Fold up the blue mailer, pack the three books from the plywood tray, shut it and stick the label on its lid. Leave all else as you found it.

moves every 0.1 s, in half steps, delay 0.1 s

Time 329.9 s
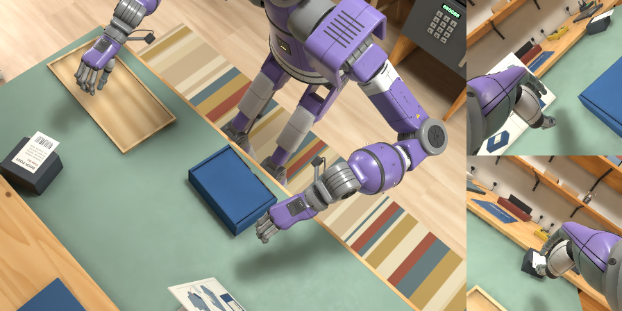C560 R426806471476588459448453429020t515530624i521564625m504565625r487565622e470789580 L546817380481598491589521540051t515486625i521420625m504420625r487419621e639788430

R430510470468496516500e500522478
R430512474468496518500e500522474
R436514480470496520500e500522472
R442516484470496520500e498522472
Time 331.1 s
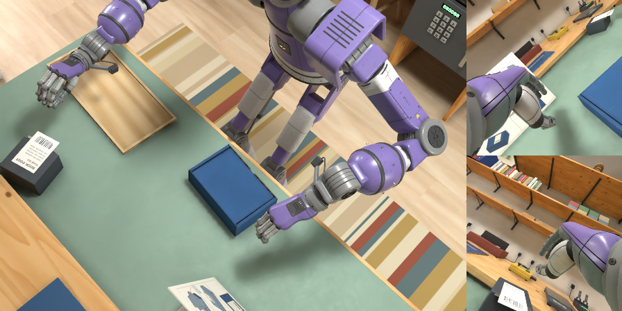C560 R399812463458547422478412458020t515530624i521564625m504565625r487565622e468798567 L546817380481598492589521540051t515486625i521420625m504420625r487419621e639788430

R500500500500500500500
hold
R500502500
R500528498
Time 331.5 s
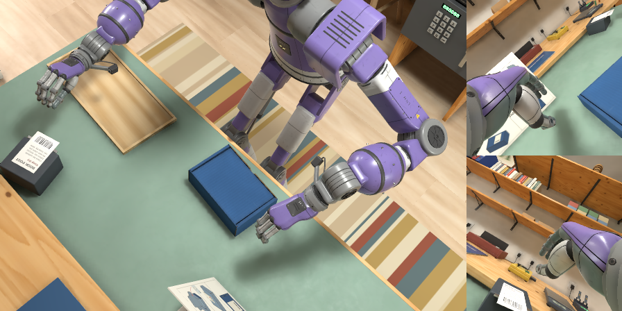C560 R399812463458547422478412459020t515530624i521564625m504565625r487565622e468798567 L546817380481598492589521540051t515486625i521420625m504420625r487419621e639788430

R500560496
R500582496
R498584496
R498580494
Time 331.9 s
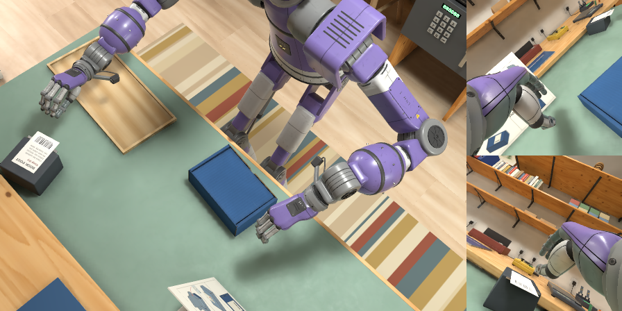C560 R399825462458547422478412459020t515530624i521564625m504565625r487565622e469801563 L546817380481598492589521540051t515486625i521420625m504420625r487419621e640788430

R496576492502500500500
R492560486
R488540478
R486520472
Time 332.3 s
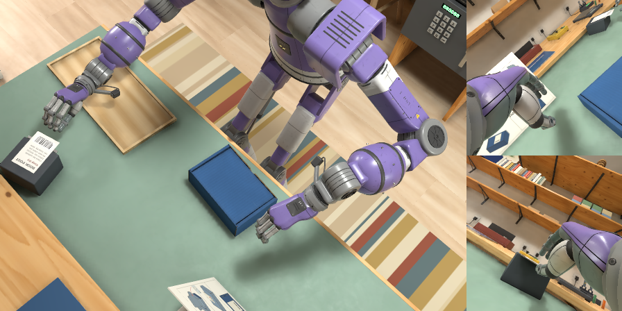C560 R398839460458547422478412459020t515530624i521564625m504565625r487565622e469805553 L546817380481598491589521540051t515486625i521420625m504420625r487419621e639788430

R484508468
R482500468
R482500468
R488500478
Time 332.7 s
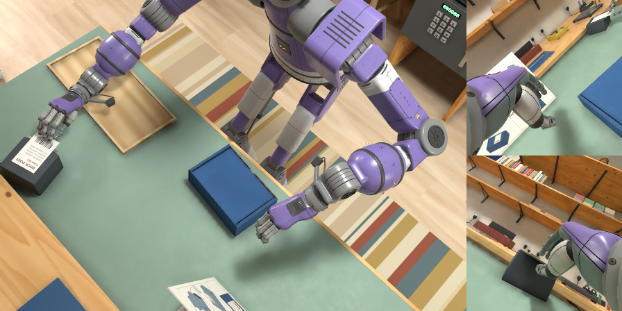C560 R394840453458547422478412458020t515530624i521564625m504565625r487565622e467805544 L546817380481598491589521540051t515486625i521420625m504420625r487419621e639788430

R496500490
hold
hold
hold
hold
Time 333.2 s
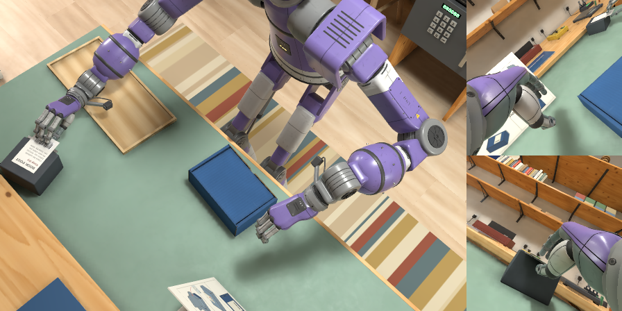C560 R393840451458547422478412458020t515530624i521564625m504565625r487565622e466805540 L546817380481598492589521540051t515486625i521420625m504420625r487419621e639788430

R500502502
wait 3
Rt500504500i500496500m500496500r500495500
Rt500505500i500495500m500495500r500494500
Ri500495500m500495500r500494500
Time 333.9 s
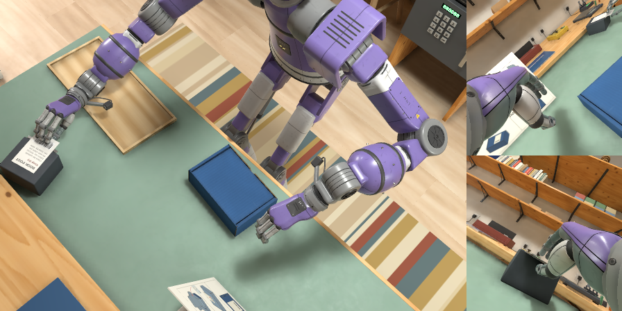C560 R393841451458547422478412458019t515530624i521563625m504564625r487564622e466805540 L546817380481598492589521540051t515486625i521420625m504420625r487419621e640788430

Rt500504500i500495500m500495500r500494499
Rt500504500i500495500m500495500r500494500
Rt500504500i500495500m500495500r500494500
Rt500504500i500494500m500495500r500495500
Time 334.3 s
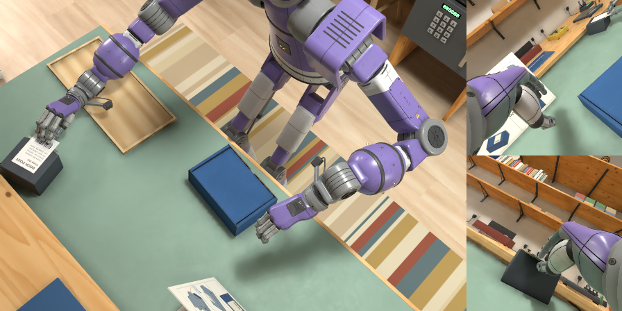C560 R393841451458547422478412458006t515536624i521557626m504557625r487556622e466805540 L546817380481598492589521540051t515486625i521420625m504420625r487419621e640788430

Rt500504500i500499500m500495500
R500500500t500502499i500498499m500499499
Rt501509496i500495497m501498498r501498499
Rt501515494i499491496m501496497r501497499
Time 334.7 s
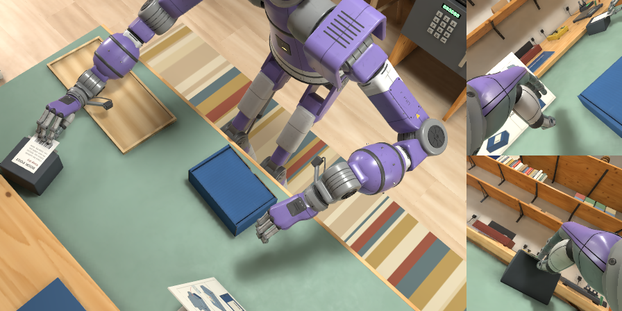C560 R394840451458547422478412458002t515537625i521554626m504554626r487552622e466805540 L546817380481598492589521540051t515486625i521420625m504420625r487419621e640788430

Rt501517493i499490496m501495497
R502502500500500500500t501515495
R502498502m500495498r500496498
R502490504
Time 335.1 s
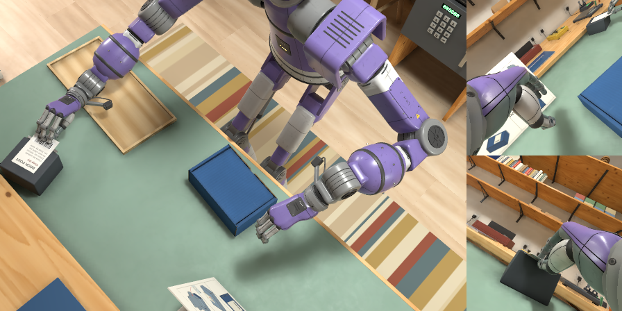C560 R393840451458547422478412458000t515540623i521553625m505554625r488552622e466805540 L546817380481598492589521540051t515486625i521420625m504420625r487419621e640788430

R502476506t502513495r501496498
R504460510
R506450512i499490496
R506446510t501507497i499493497m500499499r500501500
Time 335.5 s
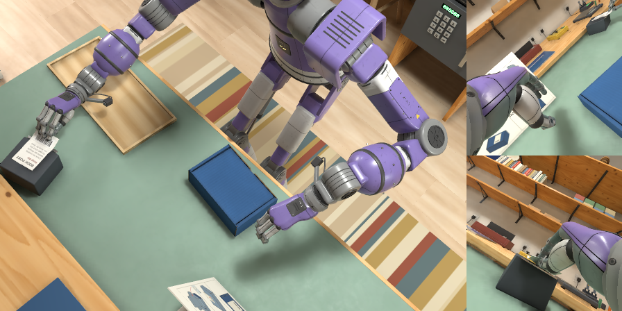C560 R394836452458547423478412458000t515542623i521552625m504552624r488549620e466804545 L546817380481598492589521540051t515486625i521420625m504420625r487419621e639788430

R506442508t502506498i499494498
R504430506m500499500
R502424504i500494498
R502418502
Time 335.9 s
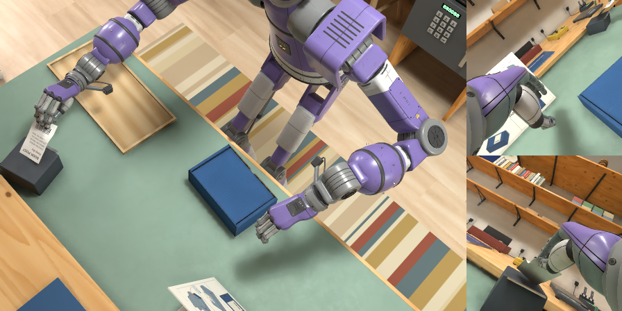C560 R395823454458547423478412458000t515542623i520552625m504552624r488549620e466802554 L546817380481598492589521540051t515486625i521420625m504420625r487419621e640788430

R502430502
R500462502
R500490500
hold
